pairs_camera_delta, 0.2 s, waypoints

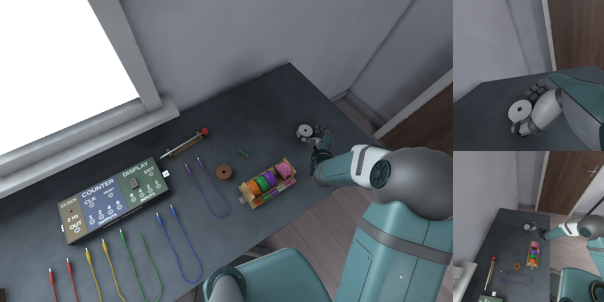R 325 -71 819, -35 -44 83, 91 -37 19, 68, tips 15 5 124, 21 88 125, 4 88 125. Base. Head 72 63. Camera 735, 0 -45 -89

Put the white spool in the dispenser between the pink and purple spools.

position x=-6 y=-4 z=+19 rotation rx=+0.0 ry=-0.2 rz=-0.5 grip=+1 thumb thumb_x=+0 thumb_y=+0 thumb_z=+0 index index_x=+0 index_y=+0 index_z=+0 middle middle_x=+0 middle_y=+0 middle_z=+0 | base forward=+0 left=+0 turn_left=+0.0 | head pan=-0.1 tilt=+0.0
